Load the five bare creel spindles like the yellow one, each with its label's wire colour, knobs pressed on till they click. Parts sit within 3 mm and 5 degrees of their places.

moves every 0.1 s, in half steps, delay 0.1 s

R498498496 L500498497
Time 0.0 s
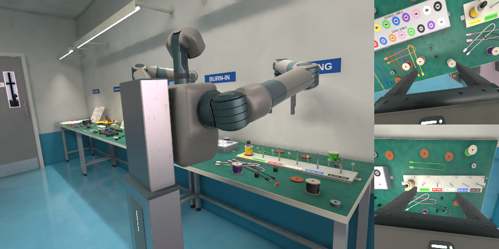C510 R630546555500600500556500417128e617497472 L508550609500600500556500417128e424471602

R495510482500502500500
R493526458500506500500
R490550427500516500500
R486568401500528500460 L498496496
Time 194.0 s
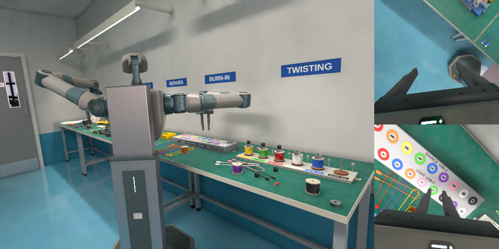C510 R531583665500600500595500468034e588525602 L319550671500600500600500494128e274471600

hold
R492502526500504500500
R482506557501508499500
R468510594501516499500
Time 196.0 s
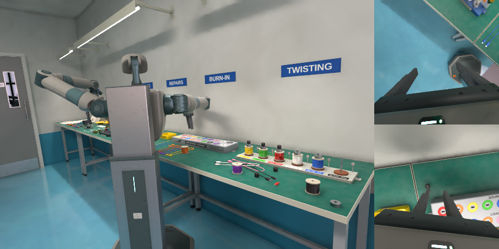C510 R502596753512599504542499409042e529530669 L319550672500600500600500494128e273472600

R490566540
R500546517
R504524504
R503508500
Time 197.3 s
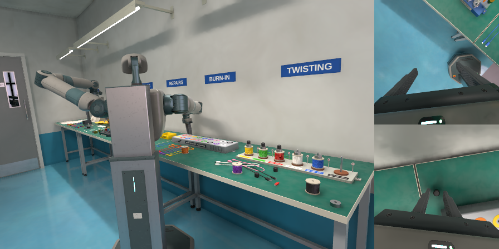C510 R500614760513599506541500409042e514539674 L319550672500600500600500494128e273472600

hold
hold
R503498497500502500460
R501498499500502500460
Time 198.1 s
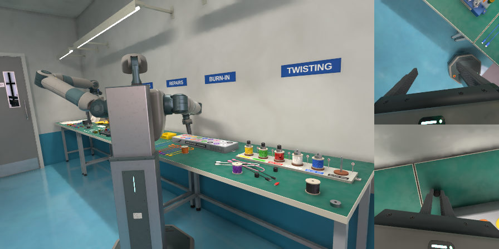C510 R500615760513599506540500408020e513539674 L319550672500600500600500494128e273472600

hold
hold
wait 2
R501472499
R501444496
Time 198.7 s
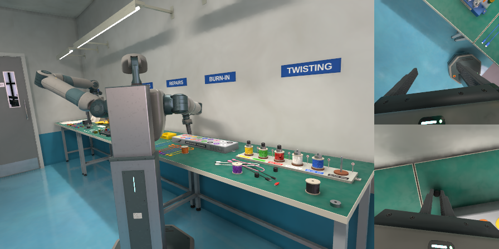C510 R500615760513599506540500409020e514539674 L319550672500600500600500494128e273472600

R503408494
R505386486
R516382463
R528392436
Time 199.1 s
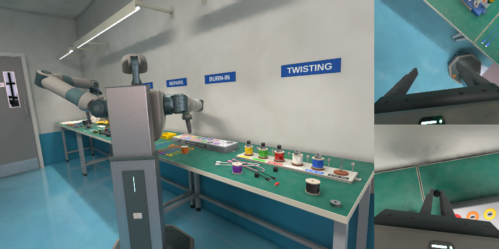C510 R500601759513599506540500409020e517534674 L319550672500600500600500494128e273472600

R542414407
R551432388
R554446380
R552454381
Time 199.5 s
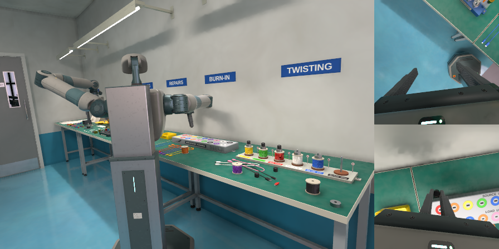C510 R506588746513599507541501409020e534527667 L319550671500600500600500494128e273472600

R543464400
R535472420
R523484450
R512492473
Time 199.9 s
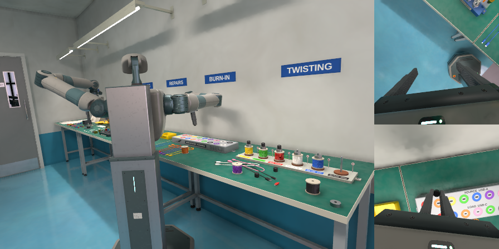C510 R513582731513599507541501409020e550525657 L319550671500600500600500494128e273472600

hold
hold
hold
hold
B498498498
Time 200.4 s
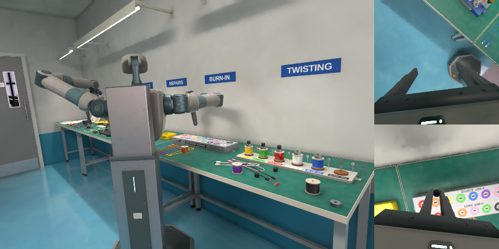C510 R514582729513599506540500409020e553525655 L319550672500600500600500494128e273472600

B494493490
B487487478
B479479466
B472472456
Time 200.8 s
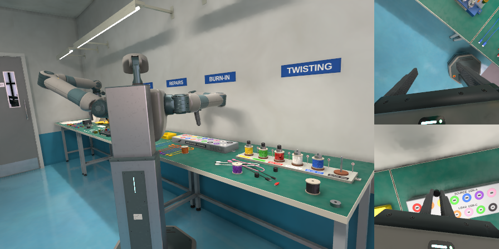C510 R524582721514599505536499407020e558525648 L327550673501600500599499490128e277472602

B466467447
B461463438
B457459431
B453456426
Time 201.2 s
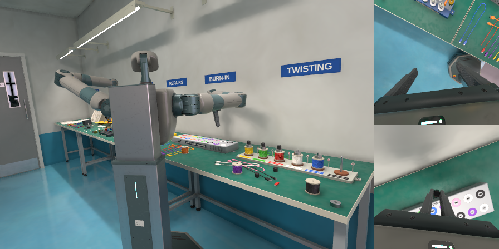C510 R564582685514599503520500402020e583525611 L361550670500600500596500473128e298472608

B451455423
B450454421
B450454421
B451455423
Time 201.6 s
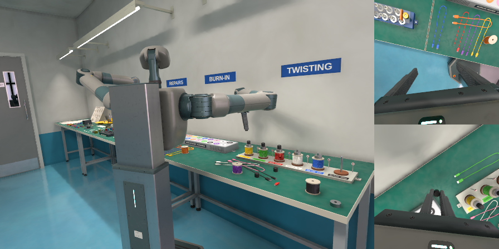C510 R607582627514599500497500400020e608525551 L406550659500600500588500452128e330472613

B453457427
B457460432
B463464439
B469469448
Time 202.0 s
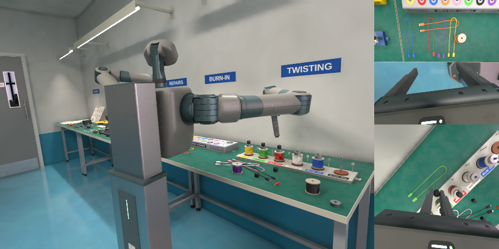C510 R634582565514599497476500403020e619525489 L444549639500600500576500434128e361472611

B474475458
B481481469
B489488481
B496495492
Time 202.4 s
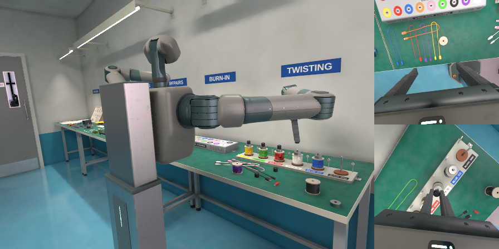C510 R642582530513599496465501406020e618525452 L463549625500600500567500426128e379472606

hold
hold
hold
hold
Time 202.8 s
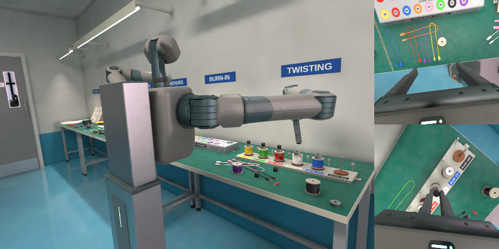C510 R643582529513599495464500407020e618525449 L464550626500600500567500426128e381472606

hold
hold
hold
hold
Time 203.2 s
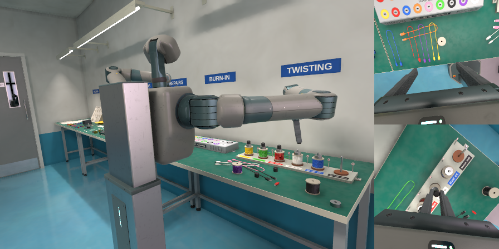C510 R643581528513599495464500407020e618525448 L464550625500600500567500426128e381472606

hold
hold
R499504499500488500500
R496510502500474500500
R496512502500460500500
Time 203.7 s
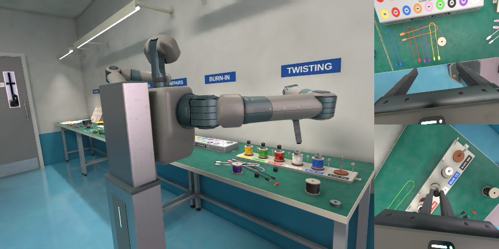C510 R643582528513599495466500406020e618525448 L464550625500600500567500426128e381472606

R496510502500454500500
R499508501500450500500
R499508501500450500500
R499506501500448500500
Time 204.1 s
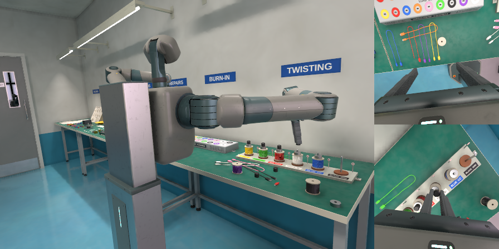C510 R642584529514599498488500401020e618526447 L464550625500600500567500426128e381472606

R499506501500448500500
R496506502501448501500
R497508500501450501500
R497510500501454501500
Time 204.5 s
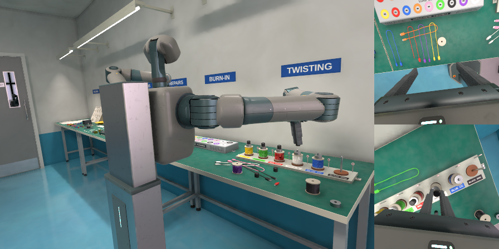C510 R642585530514599502517500401020e619526444 L464550625500600500567500426128e381472606

R499512499500462500500
R499510499500474500500
hold
hold
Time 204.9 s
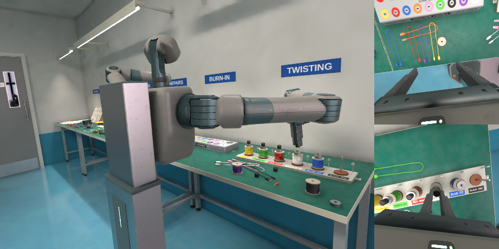C510 R642587530513599505537500407020e619527442 L464550625500600500567500426128e381472606

hold
R499498499
hold
R499500499
R499508499
R500516497
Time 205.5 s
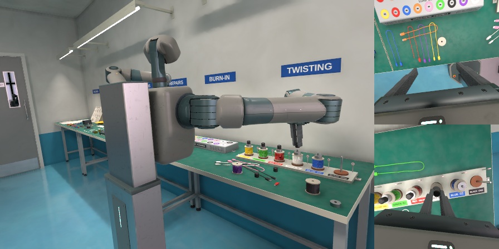C510 R642587530512599506540500409020e619528442 L464550625500600500567500426128e381472606

R500522497
R500524497
R499528499
R499530499
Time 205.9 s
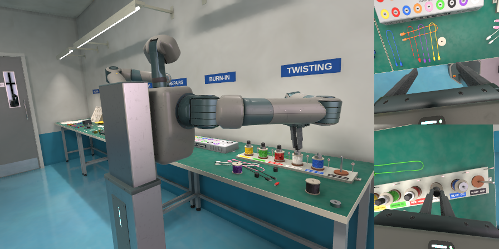C510 R642591530512599506540500409020e619529442 L464550625500600500567500426128e381472606

R499532499
R499530499
R500532497500500500500
hold
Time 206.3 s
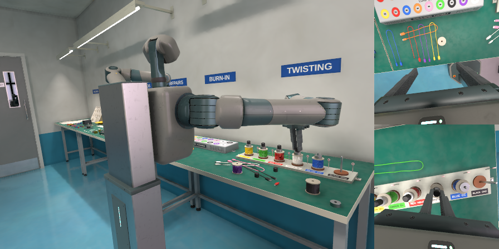C510 R642593530514599506540500408020e619531442 L463549625500600500567500426128e381472606

R500532497
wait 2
R500518497
R500506497
R499500499
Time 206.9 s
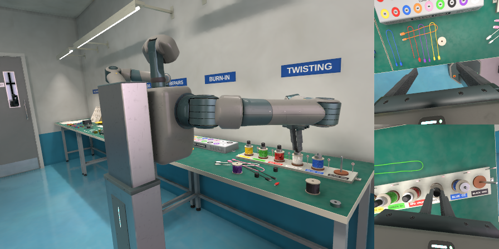C510 R642593530514599506540500408020e619531442 L463550625500600500567500426128e381472606

R499496499
R499494499
hold
hold
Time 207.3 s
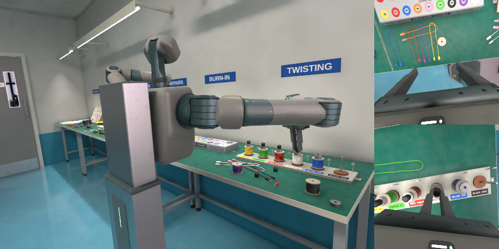C510 R642593530513599506540500409020e619531442 L464550625500600500567500426128e381472606

R499494499500500500514
hold
hold
hold
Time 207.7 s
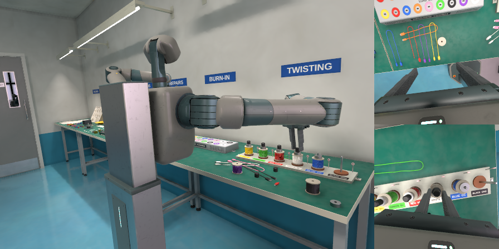C510 R642593530513599506540500409034e619530442 L464550625500600500567500426128e381472606

R498494496
R491472495
R479450491
R444446477499502501500
R407462464499504504508
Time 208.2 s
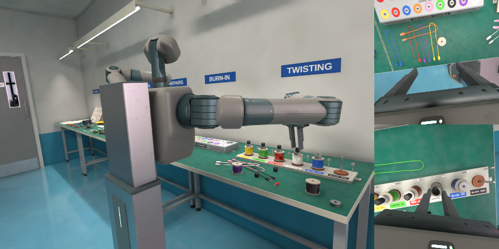C510 R641590530513599506540500409034e619529442 L464550625500600500567500426128e381472606

R379486451497506509500
R366506447496508510500
R360520444496508510500
R357526444495508511500e499514469
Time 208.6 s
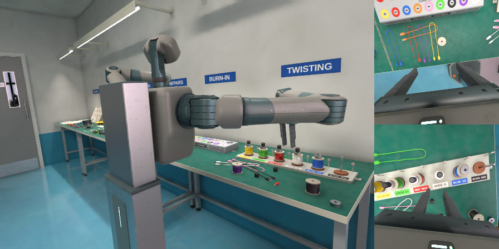C510 R625586524511599505538500407042e619528436 L463550625500600500567500426128e381472606

R356528443496508513500e498514476
R356530443496508513500
R356532443496508513500
R360536444495508511500
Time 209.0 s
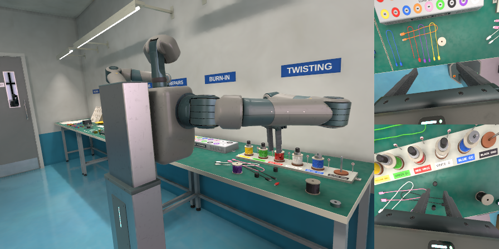C510 R603590515506600502534500406042e619530431 L464550625500600500567500426128e381472606

R376556451
R400574460
R433578472
R463566484
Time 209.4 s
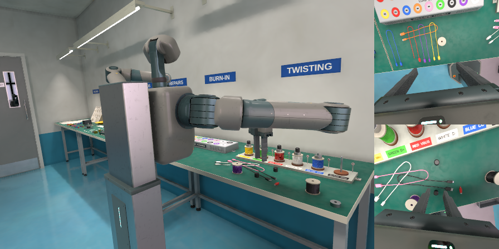C510 R583598508502600500531500405042e618535431 L463550625500600500567500426128e381472606

R483544492500500503500
hold
hold
hold
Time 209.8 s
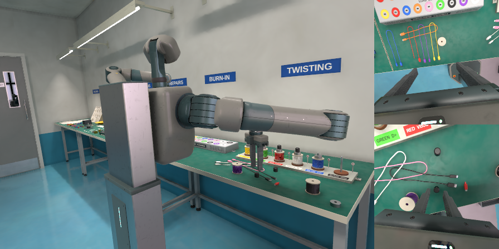C510 R578606506501600500530500405042e617541431 L464550625500600500567500426128e381472606

hold
hold
hold
R501498499
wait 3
R500526497
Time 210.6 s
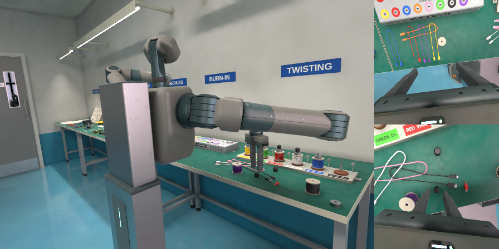C510 R578607506500600500531500405042e617541431 L464550625500600500567500426128e381472606

R500548497
R500556497e496526496
R501542499
R500524497
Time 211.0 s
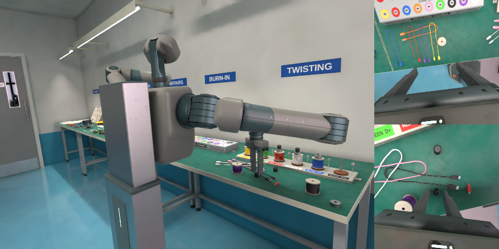C510 R578613506500600500530500405042e617544430 L464550625500600500567500426128e381472606

hold
hold
hold
R500500497500500500460
R500500497500500500460
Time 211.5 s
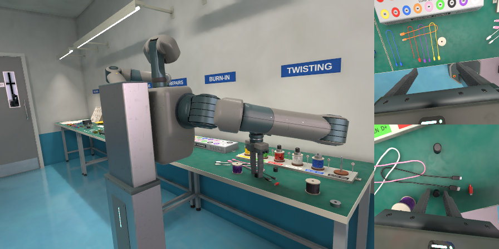C510 R578615506500600500530500405042e616545430 L464550625500600500567500426128e381472606

R499500499500500500460
hold
hold
hold
R501472499
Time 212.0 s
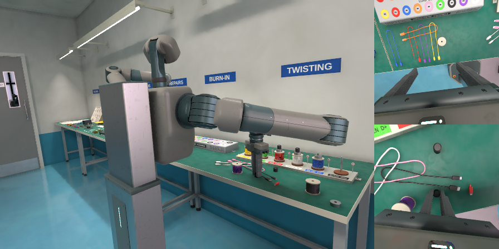C510 R578615506500600500530500405021e616545430 L464550625500600500567500426128e381472606

R501442499
R504404498
R510382498
R535376501
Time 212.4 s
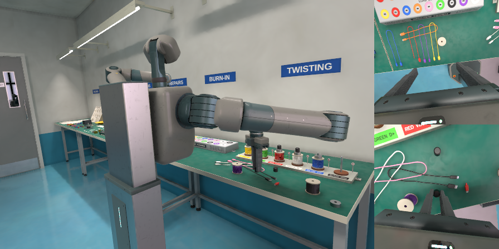C510 R579606506500600500531500405021e617542430 L464550625500600500567500426128e381472606

R564384503
R595410505
R618436504e501460467
R633462505e499470472
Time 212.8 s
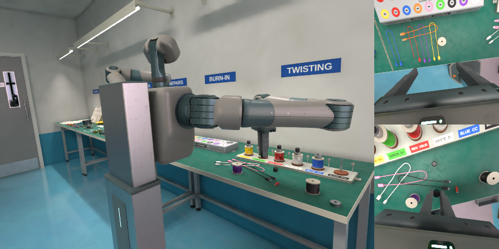C510 R587590507500600500530500405021e618532428 L463550625500600500567500426128e381472606

R642480505
R643490506
R646496506
R646498506
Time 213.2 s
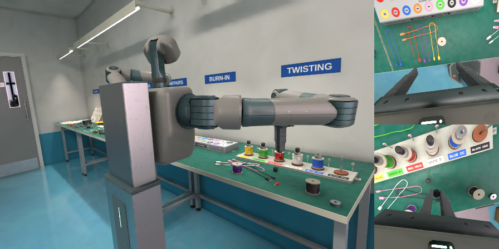C510 R611586508499600500531500405021e618528424 L464550625500600500567500426128e381472606

R646498506
R646498506
R644500508
R642502508
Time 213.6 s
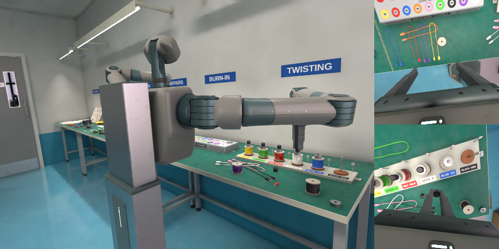C510 R634585510499600500530500405021e618528426 L464550625500600500567500426128e381472606

R632506507
R608510506
R578514502
R545512502
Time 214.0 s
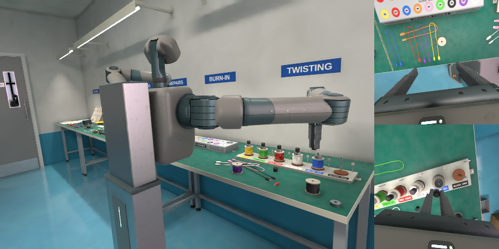C510 R654586511499600500530500405021e619527433 L464550625500600500567500426128e381472606

hold
hold
hold
hold
R500508500
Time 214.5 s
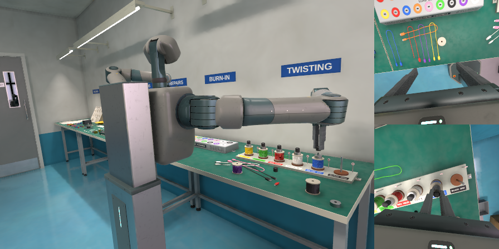C510 R659588511500600500530500405021e619528436 L464550625500600500567500426128e381472605

R500516500
R500522500
R499526499
R499526499
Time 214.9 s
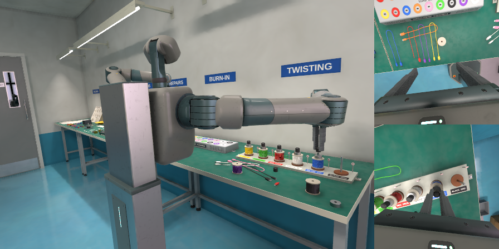C510 R659590511500600500530500405021e619529436 L464550625500600500567500426128e381472606

R499530499
R499532499
R499532499
R500530497
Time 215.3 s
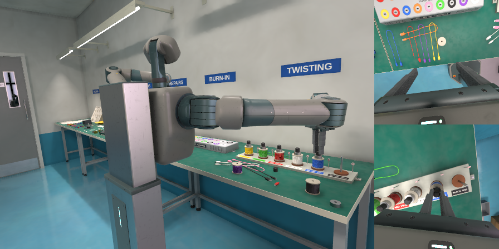C510 R659594511500600500530500405021e619530436 L463550625500600500567500426128e381472606

hold
hold
R500530497
hold
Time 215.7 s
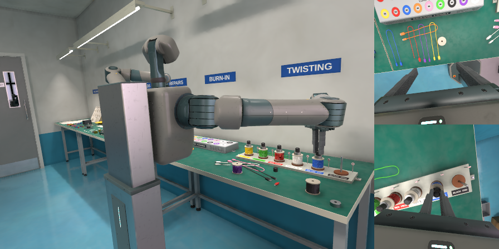C510 R659594511501600500530500405021e619531436 L463550625500600500567500426128e381472606

hold
R500518497
R500506497
R500500497
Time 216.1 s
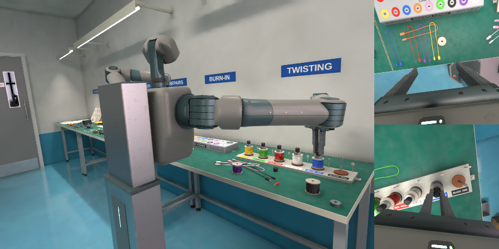C510 R659594511501600500530500405020e619531436 L463550625500600500567500426128e381472606

R500496497
R500494497
hold
hold
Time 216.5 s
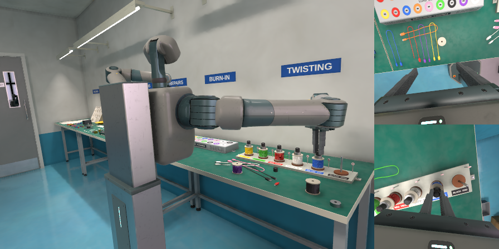C510 R659594511500600500531500405020e619531436 L464550625500600500567500426128e381472606

R500494500500500500514
hold
R499496499
hold
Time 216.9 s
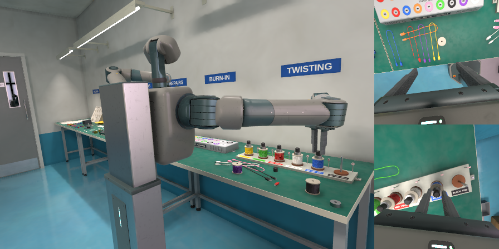C510 R659593512500600500531500405034e619530436 L464549625500600500567500426128e381472605

R497494497
R497470494
R493440490
R478416468501502499500
R458412443
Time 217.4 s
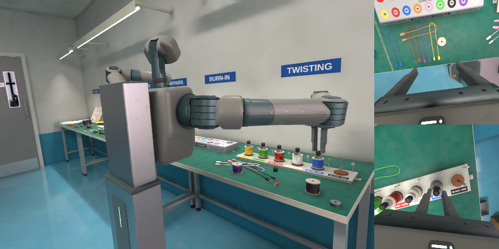C510 R659590511500600500531500405034e619529436 L464550625500600500567500426128e381472606

R438432414500504500500e493470403
R425464393500506500540
R416494382500508503500
R414518376500508503500
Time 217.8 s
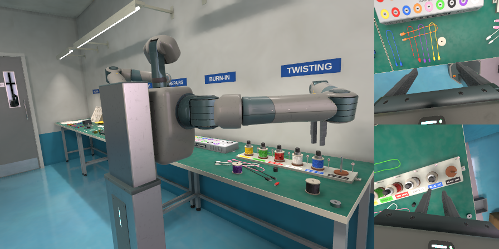C510 R651578500501600500529500404049e618524422 L464549625500600500567500426128e381472606

R411528376500510503500
R411532376499510501500
R411538379499508501500
R414548382500506503500
